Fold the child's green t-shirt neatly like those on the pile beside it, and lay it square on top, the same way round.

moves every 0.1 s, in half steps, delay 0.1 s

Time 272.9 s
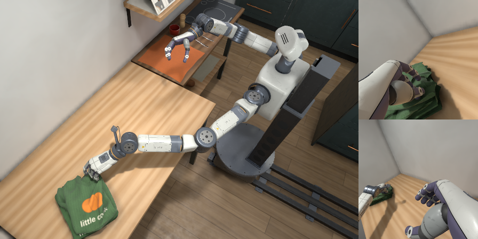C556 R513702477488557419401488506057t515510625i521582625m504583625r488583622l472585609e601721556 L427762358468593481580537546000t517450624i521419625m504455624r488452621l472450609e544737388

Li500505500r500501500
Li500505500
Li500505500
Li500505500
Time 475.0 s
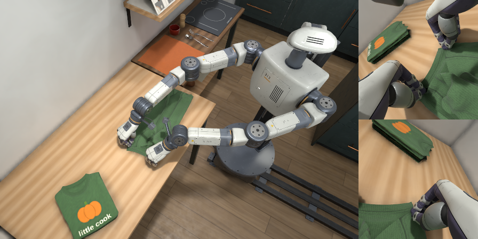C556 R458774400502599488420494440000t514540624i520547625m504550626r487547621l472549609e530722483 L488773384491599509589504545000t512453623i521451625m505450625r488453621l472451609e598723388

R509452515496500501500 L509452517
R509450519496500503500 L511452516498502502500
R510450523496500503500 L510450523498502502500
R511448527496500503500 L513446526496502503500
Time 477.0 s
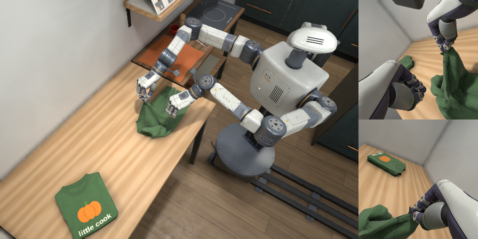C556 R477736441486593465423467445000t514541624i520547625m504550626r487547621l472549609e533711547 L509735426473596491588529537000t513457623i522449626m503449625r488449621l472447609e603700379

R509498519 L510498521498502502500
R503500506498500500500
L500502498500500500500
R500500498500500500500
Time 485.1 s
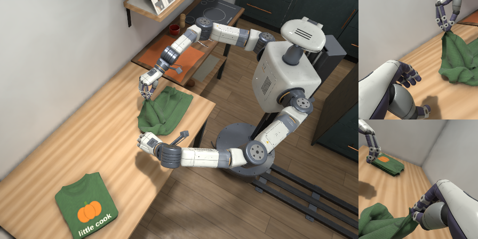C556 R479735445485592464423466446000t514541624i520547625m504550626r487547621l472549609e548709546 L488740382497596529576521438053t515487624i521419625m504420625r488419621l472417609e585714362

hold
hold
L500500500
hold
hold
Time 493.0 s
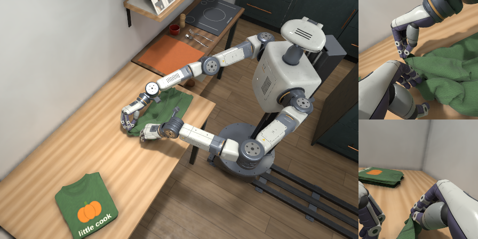C556 R457762416486575435416457468000t514541624i520547625m503550626r487547621l472549609e555727493 L487768408501599511596502472044t515482624i521424625m504424625r488423621l472421609e585716361

L497530505
L497524505498500500500
L498514502
hold
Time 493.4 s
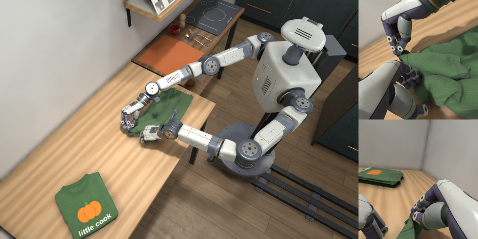C556 R457762416486575435416457468000t514541624i520547625m503550626r487547621l472549609e555727493 L486774409500600509596502472044t515482624i521424625m504424625r488423621l472421609e584719363

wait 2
L500504500
L500510500
L500512500
L500512500
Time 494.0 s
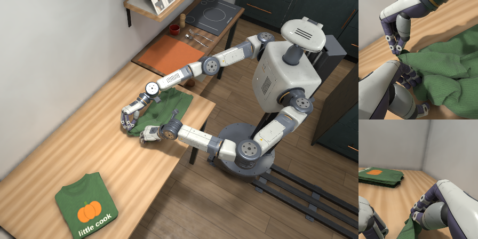C556 R457762416486575435416456468000t514541624i520547625m503550626r487547621l472549609e555727493 L487774409500600509596502472044t515482624i521424625m504424625r488423621l472421609e584719363

L500510500
L500510500
hold
L500508500
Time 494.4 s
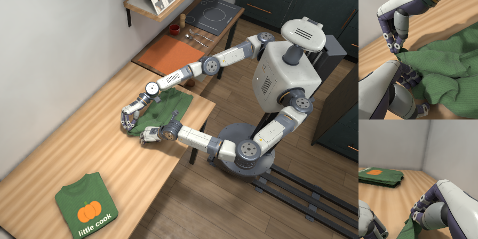C556 R457762416486575435416456468000t514541624i520547625m503550626r487547621l472549609e555727493 L486776409500600509596503472044t515482624i521424625m504424625r488423621l472421609e584720363

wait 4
L500510500
hold
Li500499501
Lm500499501
hold
Li501498500
hold
Lt500495500i500506500m500505500r500505500l500505500
L502508500i500505500
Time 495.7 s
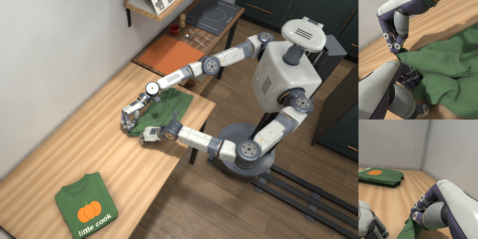C556 R457762416486575435416456468000t514541624i520547625m503550626r487547621l472549609e555727493 L486776409499600510596503472043t515482624i521425625m504425625r488423621l472421609e584720363

Li500505500m500505500r500505500l500505500
L502510498t500496500i500506500m500505500r500505500l500505500
Li500506500m500505500r500505500l500505500
Lt500497500i500506500m500505500r500505500l500505500
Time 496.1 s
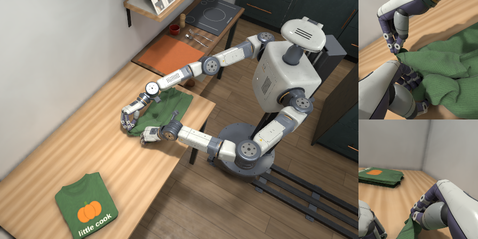C556 R457762416486575435416456468000t514541624i520547625m503550626r487547621l472549609e555727493 L486776410499600510596503472032t515477624i521430626m504431625r488430622l472428609e584720363

Lt500497500i500507499m500505500r500505500l500505500
Lt500496500i500507499m500505500r499505500l501505500
Li500506500m500505500r499505500l501506500
Lt500496500i500505500m500504500r500505500l500505500
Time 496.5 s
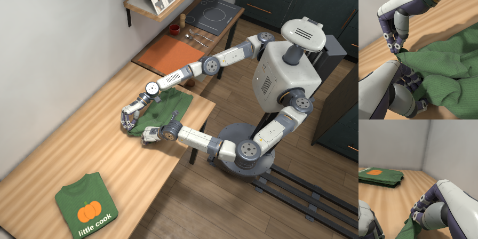C556 R457762416486575435416456468000t514541624i520547625m503550626r487547621l472549609e555727493 L486776409499600510596503472023t515474624i521436625m504436625r488435622l472434609e584720363

Lt500496500i500505500m500504500r500505500l500505500
L502510500t500496500i499506500m500504500r500505500l500505500
Lt500496500i499506500m500504500r500505500l500505500
Lt499495500i500506499m500504500r500505500l500505500
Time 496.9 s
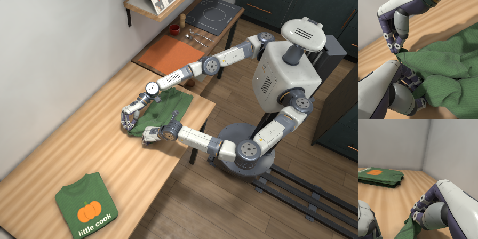C556 R457762416486575435416456468000t514541624i520547625m503550626r487547621l472549609e555727493 L486776410499600510596503472013t516469624i521441626m504441625r487442622l473440609e584720363

Lt499495500i500507499m500504500r500505500l500505500
Lt500495500i500507499m500504500r500505500l500506500
Lt500494500m500504501r500505500l500506500
Lt500494500i500500499m500504501r500505500
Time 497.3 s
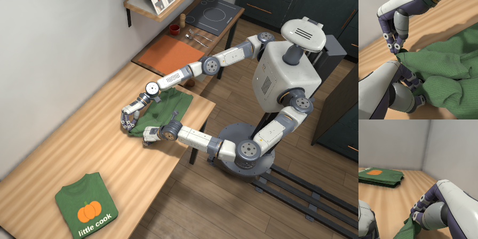C556 R457762416486575435416456468000t514541624i520547625m503550626r487547621l472549609e555727493 L486776410500600510596503472004t515465625i521447626m504446625r487449622l472448610e584720363

Lt500492499m500505500
L502510498t500495499i500501500m500501500
Lt501485495i499509498m500503498
Lt503474489i499515495m500506496
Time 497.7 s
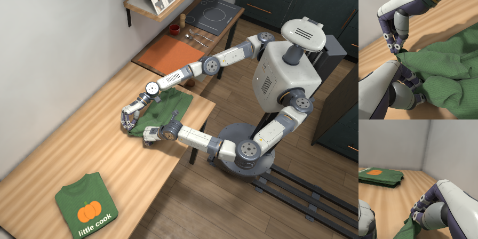C556 R457762416486575435416456468000t514541624i520547625m503550626r487547621l472549609e555727493 L486776410500600509596503472002t515464626i521445626m504448626r487453622l472451609e584720363

Lt504466484i498519492m500509495
hold
L502508500
Lm502509496
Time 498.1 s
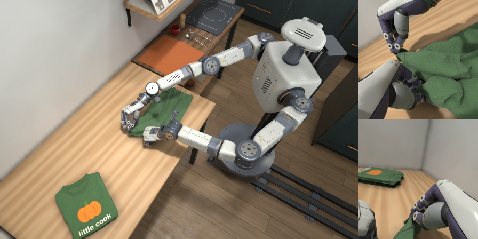C556 R457762416486575435416456468000t514541624i520547625m503550626r487547621l472549609e555727493 L486776410500600509596503472000t515461625i522447626m503448625r487453622l472451609e584720363

hold
hold
L502510500
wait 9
L500508500
hold
hold
hold
R500502498 L503502495
R499502496502502502500e493482509 L505494493
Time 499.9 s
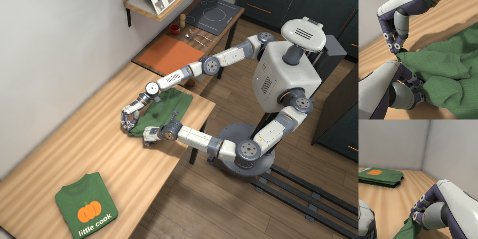C556 R457762416486575435416456468000t514541624i520547625m503550626r487547621l472549609e555727493 L486776409500600509596503472000t515461625i522447626m504448625r487453622l472451609e584720363

R501502494505502503500 L504484489498500500500
R503500495505502505500 L506474489498500502500
R505500493505500505500 L508468487501500504500
R503500493505500505500 L510470484501500504500
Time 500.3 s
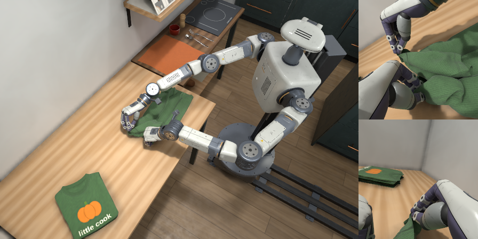C556 R457763415484576437417455468000t514541624i520547625m503550626r487547621l472549609e553723495 L487773408500600508596503472000t515461625i522447626m504448626r487453622l472451609e585719361

R503502491505502507500 L509470482501500504500
R505502491505502507500 L513472482
R505500493505502507500 L517476481499500504500
R503500493507502507500 L521480478499500504500
